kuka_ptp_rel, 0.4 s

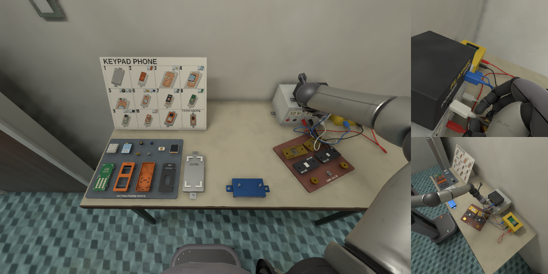R joints 125 45 29 80 -109 -64 146, 606 -416 129, 49 -7 -87, -13 -99 0, 3, tips 14 28 91, 15 49 92, 5 37 62, -8 34 55. Torso joints 740. Base. Camera 126 -2 586, 61 0 -79, 0 -100 0

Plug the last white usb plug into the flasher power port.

PTP_REL {A1 -0.70, A2 -0.58, A3 0.11, A4 -1.12, A5 0.03, A6 0.55, A7 -0.60}
GRIP(0.0)
SET_thumb({thumb_x 1.1, thumb_y 1.2, thumb_z -0.9})
SET_index({index_x 1.5, index_y -3.1, index_z -1.9})
